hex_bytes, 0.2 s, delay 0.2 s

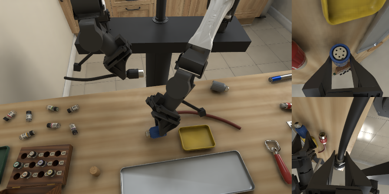R -89 429 403, 60 79 -12, -10 21 97, 23. L 47 520 231, -56 70 -44, 25 -36 -90, 39. Camera 1344, -1 82 58, 100 1 0

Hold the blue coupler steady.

7FF800801800800800D3880D7FE66672393C4919C0
